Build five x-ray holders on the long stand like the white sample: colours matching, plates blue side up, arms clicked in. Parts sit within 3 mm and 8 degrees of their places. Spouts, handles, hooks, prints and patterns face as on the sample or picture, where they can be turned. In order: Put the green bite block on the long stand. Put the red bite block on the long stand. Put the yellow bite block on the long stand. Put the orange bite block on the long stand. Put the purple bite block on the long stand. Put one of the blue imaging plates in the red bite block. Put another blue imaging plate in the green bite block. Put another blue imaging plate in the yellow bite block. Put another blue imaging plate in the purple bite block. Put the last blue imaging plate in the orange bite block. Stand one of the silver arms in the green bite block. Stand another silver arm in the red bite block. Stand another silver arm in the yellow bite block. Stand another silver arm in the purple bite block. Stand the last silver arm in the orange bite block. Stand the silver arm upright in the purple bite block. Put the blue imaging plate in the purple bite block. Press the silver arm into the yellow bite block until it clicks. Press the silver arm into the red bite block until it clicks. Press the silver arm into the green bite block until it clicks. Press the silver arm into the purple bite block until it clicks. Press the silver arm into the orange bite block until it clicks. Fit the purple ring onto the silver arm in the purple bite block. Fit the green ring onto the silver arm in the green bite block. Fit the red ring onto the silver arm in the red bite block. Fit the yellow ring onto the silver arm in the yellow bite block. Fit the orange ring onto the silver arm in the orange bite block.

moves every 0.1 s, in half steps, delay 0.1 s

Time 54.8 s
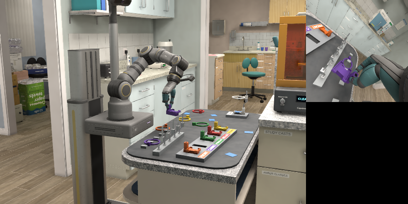C511 R518581638500600500436500423004t513526604i513549605m506537555e494530725

R557488392500486500500
R558502388500486500500
R556530396500486500500
R551558405501488498500
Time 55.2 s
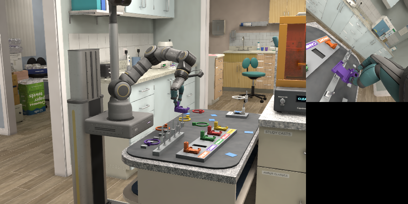C511 R528579619499600500442500419005t513526604i513549605m506538553e503533707

R546580414501488498500
R543588417499490497500
R542590421499490497500
R540586427499490497500
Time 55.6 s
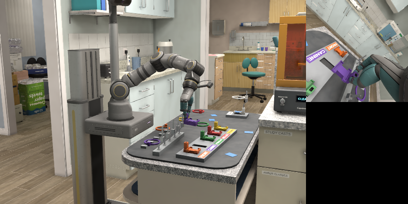C511 R536592603499600501447500415005t513526604i513549605m506538553e510542693

R533572441501492498500
R524552457501494498500
R512530476
hold
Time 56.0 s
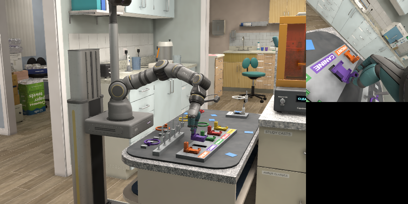C511 R541603594499600501451500413005t513526604i513549605m506538553e511549684

hold
R500500500498500499500
hold
hold
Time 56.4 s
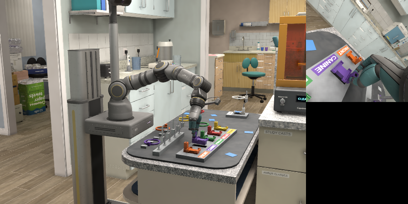C511 R542605593500600500452500413005t513526604i513549605m506538553e512550683

R500502500497500495500
R500504500496500492500
R500510500497500491500
R498516499
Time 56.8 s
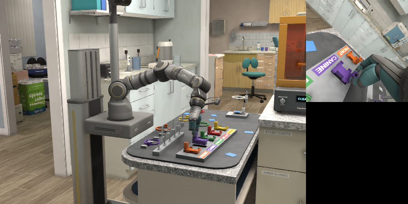C511 R542606593503600499451500413005t513526604i513549605m506538553e512549685

R500520500
R500522500
hold
R501508498
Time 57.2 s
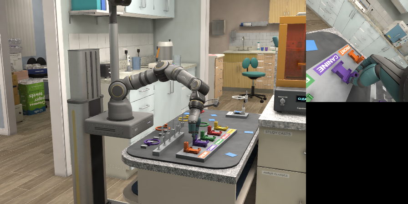C511 R542609593504600498451501413005t512526604i513550605m506538553e512550685

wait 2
Rt503514496i502487495
Rt503510497i502490497
Rt501503499i501497499
Rt500499500i500501500
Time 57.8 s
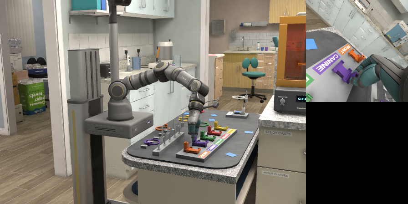C511 R542609593505600498451501413005t512526604i513550606m506538553e512550685

Rt500499500i500501500
Rt500498500i499502500
Rt500498500i499502500
Rt501495500i500507500m500500501
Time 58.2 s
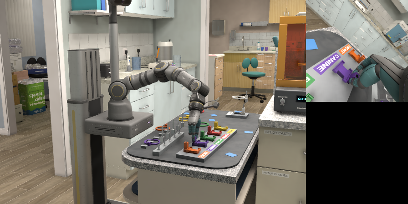C511 R542610592505600498452501413009t511523604i513552606m506538553e512550685

Rt501495500i500507500m500501503
Rt501497500m500500504
Rm500498507
Rm499498506
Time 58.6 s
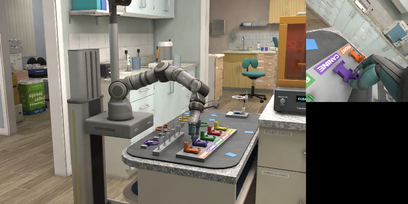C511 R542610592505600498452501413016t512519604i513559606m506538557e512550685

Rm499499505
R498496499m500500502
R500476500m500500501
R500456500m500500501
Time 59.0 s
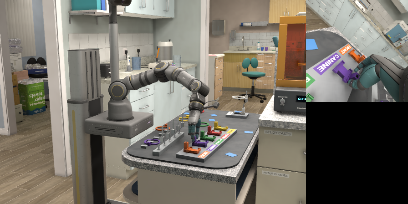C511 R542609592505600498451501413016t512519604i513559606m505536562e512550685

R500444500e494486505
R498448499
R498466499
hold
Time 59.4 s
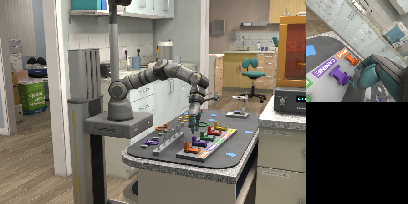C511 R542600593505600498452501413016t512519604i513559606m505536562e511547685

R498496499
R500498500
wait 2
Rt501497501i500504501
Rt500488502i499514501
Rt501478501i500524500
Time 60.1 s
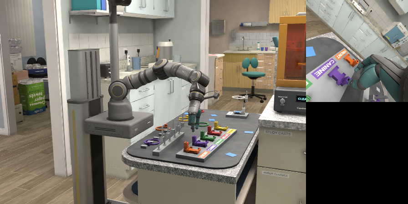C511 R542599593505600498452501413018t512518605i513561606m505536562e511547685

Rt500476499i500524498
Rt501480497i501517497
Rt500489497
hold
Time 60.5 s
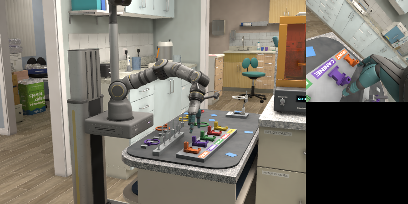C511 R542599593505600498452501413056t513493604i513587605m505536562e511547685

hold
R503500516501492496500t500506501i500497501
R509500532504484493500t500510498i499492500
R517500558509474490500t500514494i499488495
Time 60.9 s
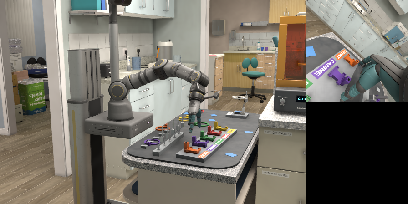C511 R543599594506600499454502411056t513493604i513587605m505536562e510545688

R521498574512466489500t500514487i500488490
R525498586514462488500t500511488i500489487
R526500590516460488500t500506493i501492492
R527502593518460489500t500502499i500498500m500500499
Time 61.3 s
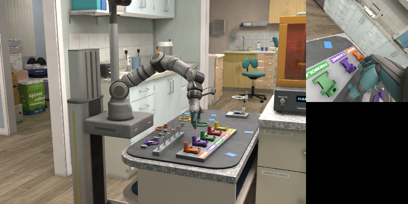C511 R547599608512599508474511404031t513509593i513570594m505536562e505534697

R526500592518460491500t500499499i500500498m500501500
R527500593518460491500t500503499i500501500
R527502593517460493500t500506498i500497498m500500499
R529502593515460492500t500501499i500500498m500499500
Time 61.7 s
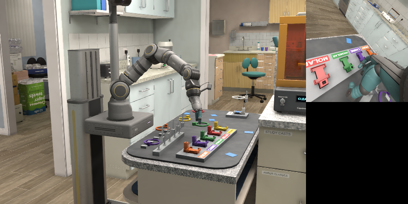C511 R552599625514597522500522402029t513511591i513569593m505537562e496525701

R531504596514460494500t500501500i500501500
R531504596514460494500t500503499i500498499m500500499
R531504596514460496500t500499500i500498500m500500501
R530504598512460495500t500499500
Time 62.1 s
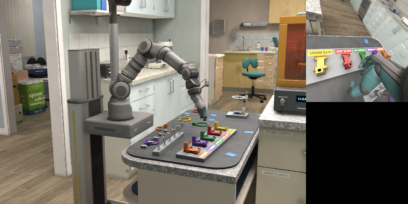C511 R557600643511594533525530408025t513514590i513568592m505536561e490520702

R531506600510458495500m500500501e480488510
R531508600508458494500
R531508600506458494500
R531510600506458494500
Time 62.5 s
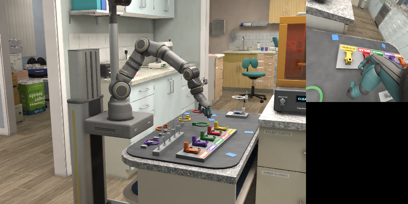C511 R563601662504591540549534419026t513513591i513566592m505536562e487518704

R531512600504458493500
R531514600504458493500
R531514600503460490500
R531514600502460488500
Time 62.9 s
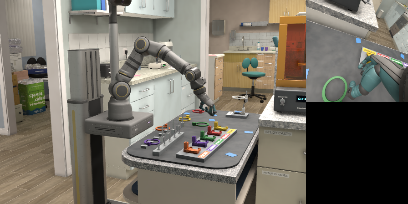C511 R568604681497590543569533436026t513513591i513566592m505536562e486518705

R531516600502460488500
R530516598502458486500
R530518598503458484500
R529518595503460484500
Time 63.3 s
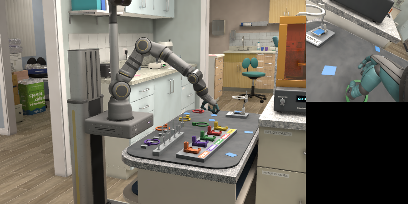C511 R574607699493591542586527457026t513513591i513566592m505536562e488519706

R529518595504460482500
R527518594504460482500e523516501
R527518593504460480500
R527518593506462481500
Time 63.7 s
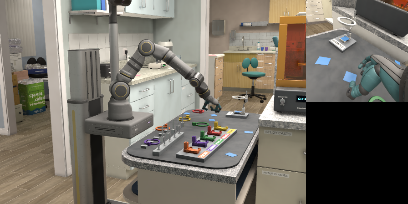C511 R579610716492591541596518480026t513513591i513566592m505536562e492522706

R528520591508462482500
R527518588508462482500
R526516584508464482500
R521512567507470483500
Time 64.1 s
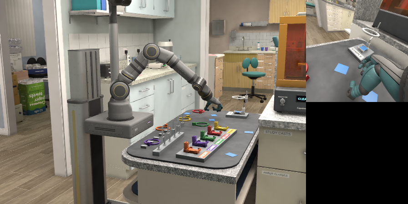C511 R584614733492590543600507505026t513513591i513566592m505536562e498527703

R514510548506478487500
R507504525504488493500
R503502509
hold
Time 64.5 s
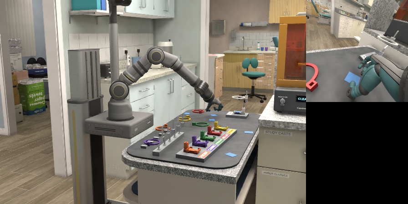C511 R586616742493589544598500517026t513513591i513566592m505536562e501530702

hold
R499498497
R499500497
R499514497
R499530497
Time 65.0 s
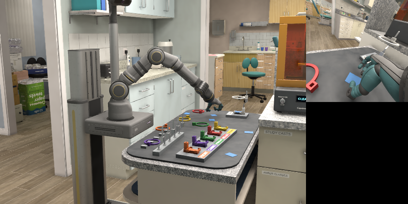C511 R587616742493589545598499517026t513513591i513566592m505536562e502531702

R499534497501500503500
R501530498
R501518498
hold
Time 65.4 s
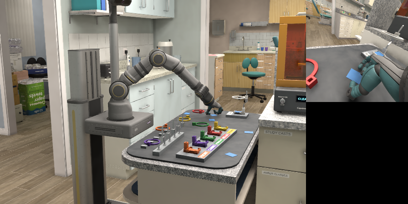C511 R587622742492589545598500518026t513513591i513566592m505536562e504534700

hold
hold
Rt501505500i501495500
hold
hold
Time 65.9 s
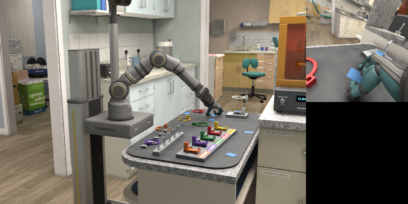C511 R587622742492589545598500517022t514515591i514564591m505536562e504534700

Ri500495500
hold
Rt499500500
Ri500498500m500500499
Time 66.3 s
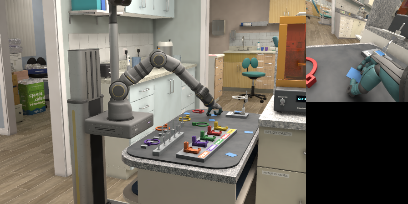C511 R587622742492589545598500517018t514517591i514560591m505536562e504534700

Rt500502499i501496499m500500497
Rt500503499i501496499
Ri501496499m500500497
Rm500500497
Ri500498500
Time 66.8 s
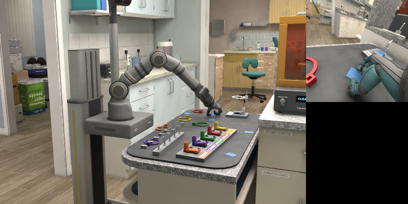C511 R586622742492589545598501517015t515519590i515557591m505536559e504534700

Rt499501500m500500498
hold
R501496498
R501488498
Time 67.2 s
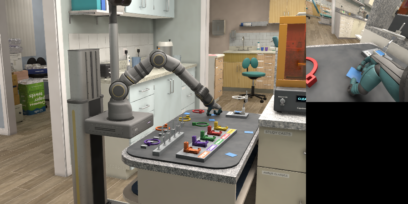C511 R586622742492589545598500517015t514519590i515557591m505536557e504534700

R501480498
R498476499m500500501
R498482499m500500502
R498488499
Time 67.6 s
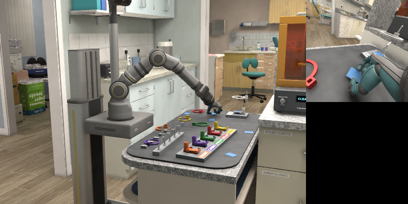C511 R586619742492589545598500517015t514519591i514557591m505536557e503532701

hold
Rm500500501
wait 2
R497494482500508500500
R494488467500518500500e482480496
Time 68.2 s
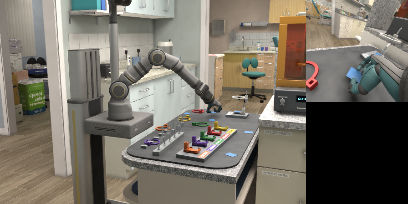C511 R586618742492589545598500517015t514519591i514557591m505536559e502531701

R490480444500530500500e471468491
R489476429500540500500e464464487
R488476419500546500500e460464479
R485480414498546499500e461468477
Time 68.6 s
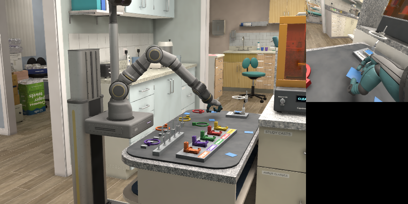C511 R585615732501589546600500498015t514519591i514557591m505536559e497525698

R485482415498546499500e464472476
R485482415500546500500e467474485
R484484417500548500500e467476511
R485484415499548502500e470478535
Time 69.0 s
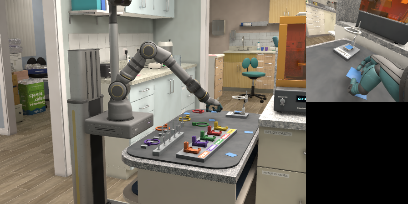C511 R583611716514589544595500469015t514519591i514557591m505536559e490520696

R486484418499548502500e473482546
R487480416500548500500e476486543
R486482418501548498500
R487482416500548500500
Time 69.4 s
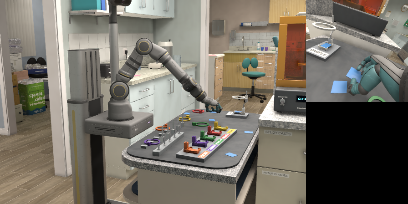C511 R581609701526589537581500442015t514519591i514557591m505536559e486518704

R488484419500548500500
R489486417498548499500
R488490419498546499500e500504525
R488490419498546499500e505506518
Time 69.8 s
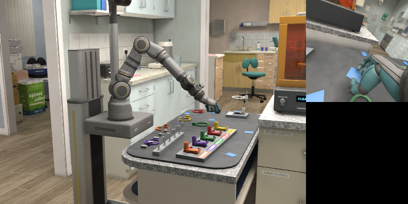C511 R579606686536589528561500420015t514519591i514557591m505536559e484517708

R489490417500548500500e509506511
R488492419500548500500
R488494419500548500500
R488496419500548500500
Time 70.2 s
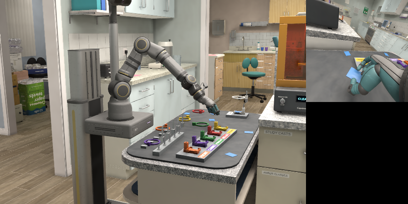C511 R577605671543589516535500406015t514519591i514557591m505536559e486518709

R489496417500548500500
R490498417499546502500
R490498419499546502500
R490498419500546500500
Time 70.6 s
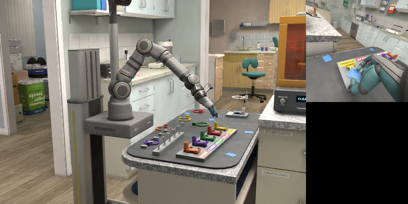C511 R575604656545589503506500400015t514519591i514557591m505536559e490521707

R488500419498548499500
R488500419498548499500
R490502419500548500500e535526463
R491504422500546500500e532528451
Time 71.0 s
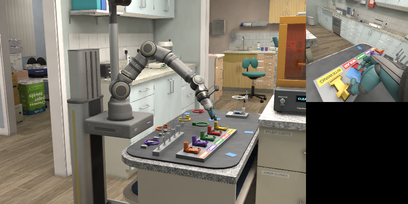C511 R573604641544589489476500403015t514519591i514557591m505536559e497526703

R491514430500540500500e531530455
R492526445498530499500e530532465
R496540467498518499500e525528474
R498546485500508500500e521524486
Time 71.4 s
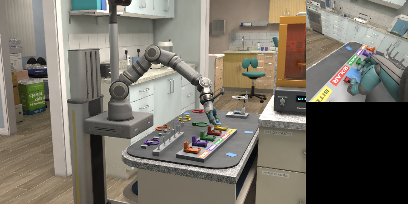C511 R571606630541589480455500411015t514519591i514557591m505536559e501530697

R499534496
hold
hold
R500500500
